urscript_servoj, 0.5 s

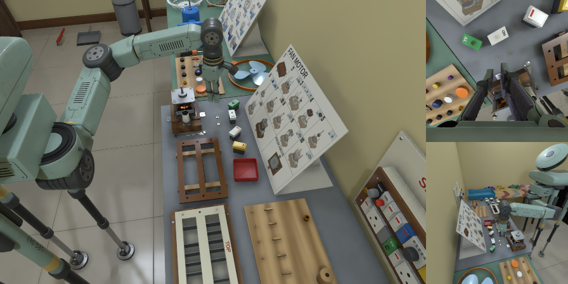R joints -82 103 80 88 77 100 20, 663 327 107, 0 0 -100, -47 -88 0, 14. Torso joints 554. Base. Camera 571 -477 770, 6 66 -75, 99 -14 -4
servoj([-1.4335, 1.7962, 1.3886, 1.5316, 1.3511, 1.7529, 0.3495])
rq_move(225)
set_torso([0.554])
set_base([0.000, 0.000, 0.0000])

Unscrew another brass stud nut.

servoj([-1.5806, 1.8696, 1.3118, 1.5206, 1.2735, 1.8315, 1.5681])
set_base([0.000, 0.000, -0.0001])
